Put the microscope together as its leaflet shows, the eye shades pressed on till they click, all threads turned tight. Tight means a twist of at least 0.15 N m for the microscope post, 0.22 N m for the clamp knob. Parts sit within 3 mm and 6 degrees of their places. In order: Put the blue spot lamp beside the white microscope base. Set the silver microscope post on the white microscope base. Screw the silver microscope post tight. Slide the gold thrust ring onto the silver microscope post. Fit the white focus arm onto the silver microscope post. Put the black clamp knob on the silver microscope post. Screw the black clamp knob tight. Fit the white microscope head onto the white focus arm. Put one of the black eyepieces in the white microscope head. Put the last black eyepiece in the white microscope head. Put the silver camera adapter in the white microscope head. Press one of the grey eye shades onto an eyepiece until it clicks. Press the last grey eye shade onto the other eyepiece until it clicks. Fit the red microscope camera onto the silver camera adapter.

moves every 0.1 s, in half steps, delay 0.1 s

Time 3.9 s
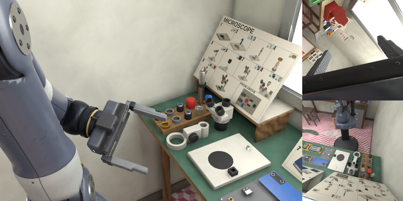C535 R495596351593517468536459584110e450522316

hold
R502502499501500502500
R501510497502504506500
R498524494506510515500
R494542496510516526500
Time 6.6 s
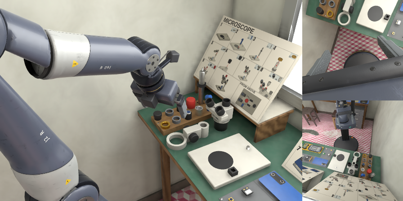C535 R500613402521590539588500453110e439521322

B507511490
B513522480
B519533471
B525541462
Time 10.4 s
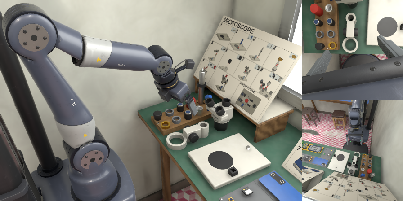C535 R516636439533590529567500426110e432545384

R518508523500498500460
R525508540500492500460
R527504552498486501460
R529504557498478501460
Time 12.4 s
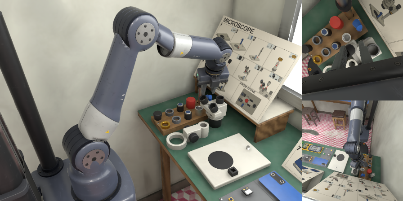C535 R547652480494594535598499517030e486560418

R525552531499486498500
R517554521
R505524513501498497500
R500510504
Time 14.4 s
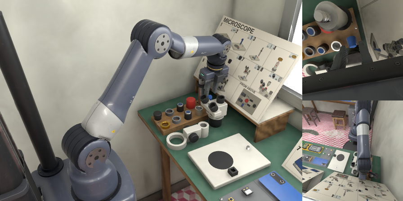C535 R551661492495599513589499545030e493573432

hold
hold
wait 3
R497498497
hold
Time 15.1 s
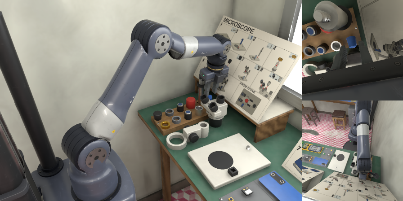C535 R551661492494599513589499546030e493573432

R499498496
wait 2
R498512501
R497528503
R495538504
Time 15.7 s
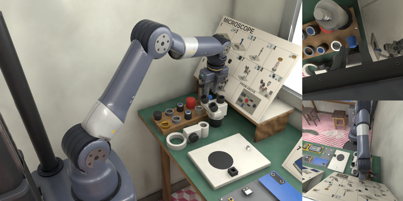C535 R551662492494599513589499546030e493573433

R495536504
R496530501
R498520501
R499508498
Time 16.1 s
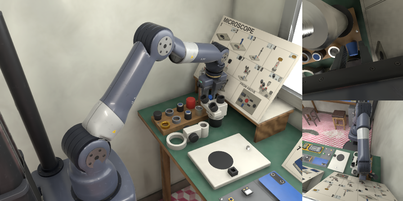C535 R550670493494599513589499546030e495576435

hold
R499498498
hold
R499498498500500500470
hold
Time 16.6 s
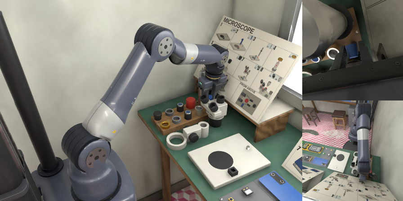C535 R550672493494599513589499546030e495577435

hold
hold
R499496498
R499484498
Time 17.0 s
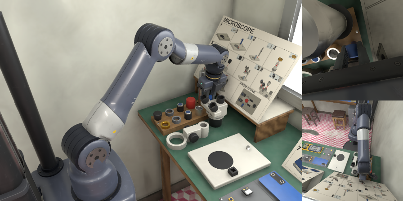C535 R550672493494599513589499546023e495577435

R499470498
R499454496
R500440496
R504424490
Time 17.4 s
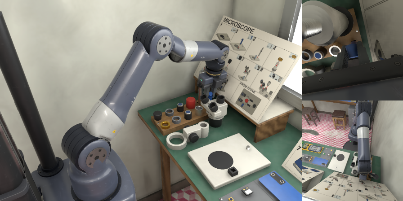C535 R550666493494599513589499546023e494575434

R510412483
R515406472500502500500
R518404460
R523412445
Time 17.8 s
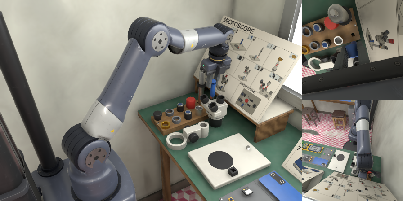C535 R552648489495599513589499545023e491570429

R527424433
R526440420500502500500
R524454409
R521472401500502500500
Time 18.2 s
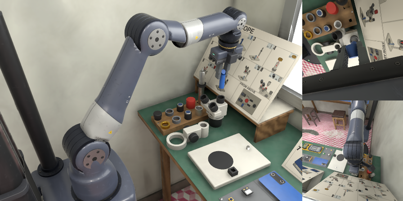C535 R558631475495599513590499544023e490565421

R517486396
R509502395
R505512395498502501500
R499524397
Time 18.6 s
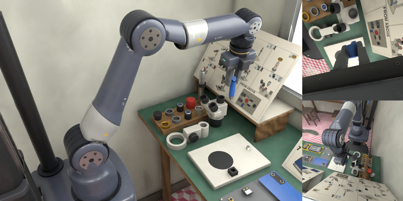C535 R562628453495599514590499544023e488559410

R496532400
R492540404
R488546406500502500500
R485552409
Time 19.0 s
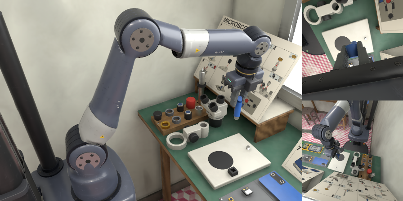C535 R561635432495599513590499543023e485556402

R483558414
R482562423
R483562431497502499500
R484560444
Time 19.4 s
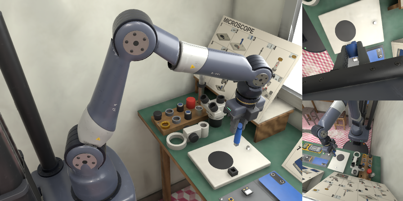C535 R558648413495599514591499542023e484555395

R487552462
R491542478500500500500
R496530489
R498514494
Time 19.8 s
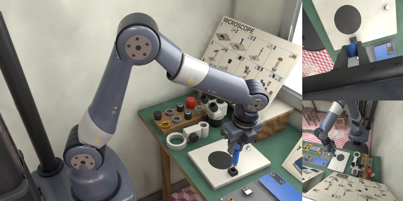C535 R556660404495599513591499541023e487556392

hold
hold
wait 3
R499500503
hold
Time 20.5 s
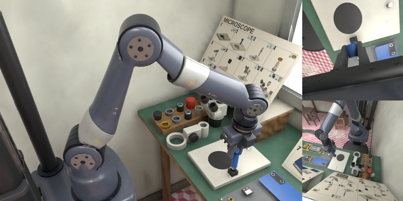C535 R556662403495599513591499541023e488557392

hold
R499498498
hold
R499500498
R497504499
R497508499500498500500
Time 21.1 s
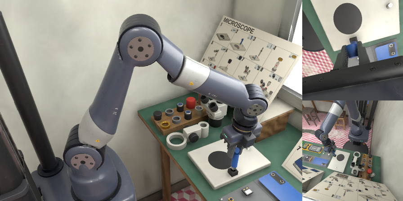C535 R556662404495599513591499541023e488557392

R500510500
R500512500
R497510499
R497510499
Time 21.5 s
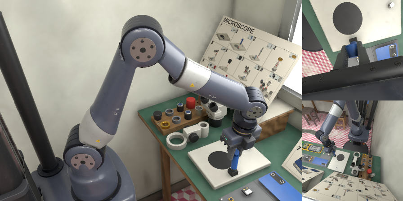C535 R556665404495599513591499542023e489558392

R500510500
R500508500
R500506500
R497506499
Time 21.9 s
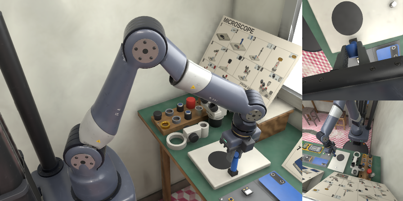C535 R556667404495599513591499542023e490558392

R497504499
R499504498
R500506500
R500508500
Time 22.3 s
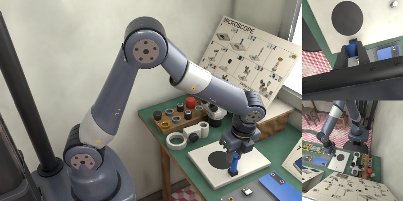C535 R556668403495599513591499542023e491558392

R500500500
hold
hold
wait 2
R499500498500500500520
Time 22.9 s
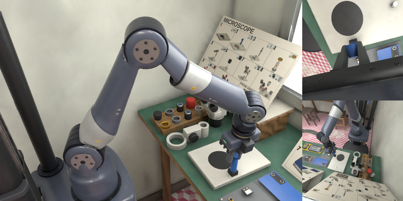C535 R556668404495599513591499542023e491559392

hold
hold
hold
R498498501
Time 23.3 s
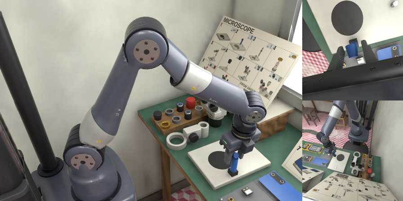C535 R556668403495599513591499542043e491559392

R496486501
R495470504
R488456518
R479448534500502500500
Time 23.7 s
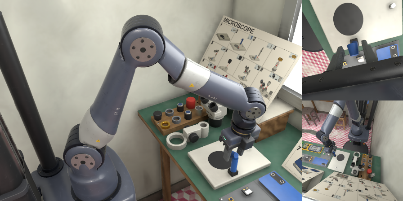C535 R555664404495599513591499542043e489557392

R470444555500506500500
R464444572497512499500
R464448583496516500500
R467452589496518501500
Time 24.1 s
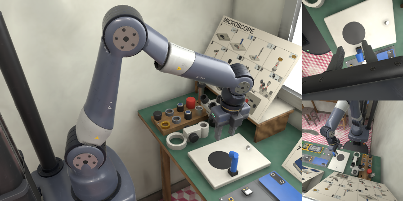C535 R548652418497599512593499536043e479552396

R473456593498520501500
R476458596497522499500
R480462596496522500500
R484464599496524500500
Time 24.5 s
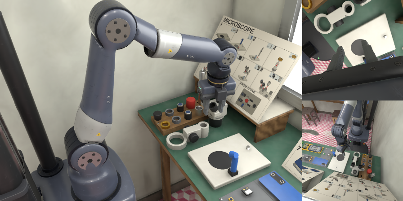C535 R542642439498600509598500521043e472550402

R489468601496524500500
R490470603496524500500
R494472604496524500500
R498474602497524499500
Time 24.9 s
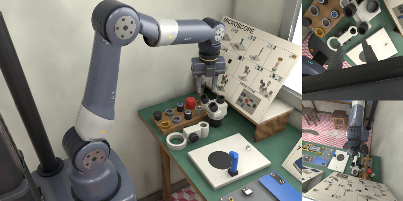C535 R540635461500600505600500503043e473552410

R501478605498522501500
R506482605498520501500
R509488604497516499500
R511494601497514499500
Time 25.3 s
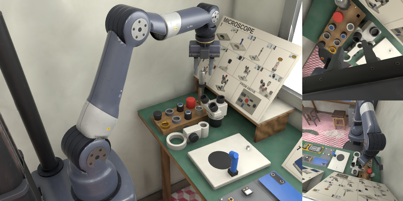C535 R540631485500600502599500486043e478559423

R512504588498510501500
R514516572500504500500
R510522548
R505524524
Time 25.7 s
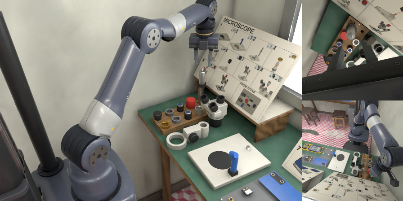C535 R543633503500600500598500481043e486572438

R501516508
R500504500
hold
hold
hold
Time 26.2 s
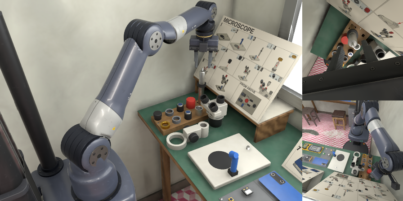C535 R543636505500600500598500481043e487575441

hold
hold
R498498494
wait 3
R499510498
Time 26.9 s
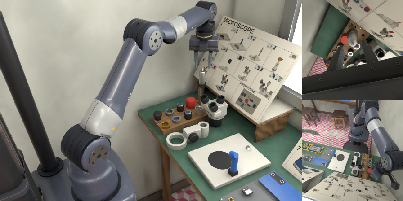C535 R543636505500600501598500481043e487574441

R499526498
R500542500
R499548498
R499544498
